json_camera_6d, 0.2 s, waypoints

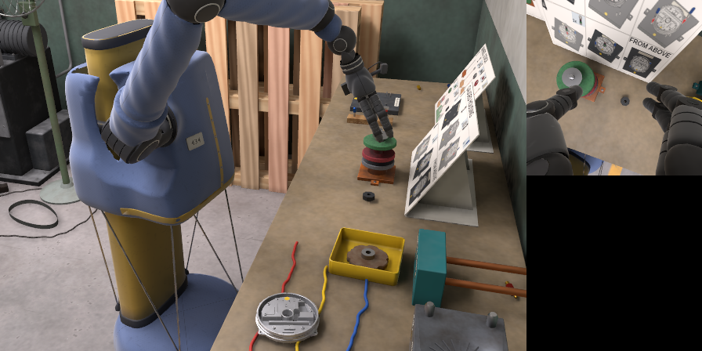R 322 -144 1560, 45 79 41, 4 44 -90, 107, tips 0 -66 177, 15 64 178, -15 63 179. Base. Camera 820, -1 -88 -47
{"arm": {"position": [0.322, -0.144, 1.560], "rotation": [0.894, -0.417, -0.161, 0.044, 0.441, -0.896], "gripper": 0.107, "thumb": [0.000, -0.066, 0.177], "index": [0.015, 0.064, 0.178], "middle": [-0.015, 0.063, 0.179]}, "base": [0.000, 0.000, 0.000]}

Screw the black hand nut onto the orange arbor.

{"arm": {"position": [0.312, -0.089, 1.551], "rotation": [0.867, -0.447, -0.218, 0.004, 0.445, -0.896], "gripper": 0.107, "thumb": [0.000, -0.066, 0.177], "index": [0.015, 0.064, 0.178], "middle": [-0.015, 0.064, 0.178]}, "base": [0.000, 0.000, 0.000]}
